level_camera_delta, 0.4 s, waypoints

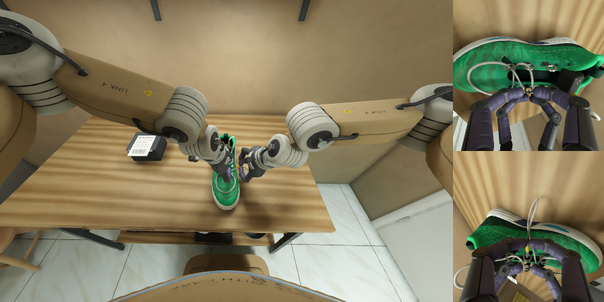R 48 445 321, -35 83 42, 0 45 -89, 1, tips 0 -9 130, 0 8 131. L 11 427 312, 28 88 37, -5 -38 93, 13, tips 0 15 130, 0 -14 131. Base. Head 0 48. Camera 520, 0 75 67, 100 0 0

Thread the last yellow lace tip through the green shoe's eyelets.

R486494497500501499499t500503498i500493495 L502506503500501500501t500500500i500500500 B500500500 E500499
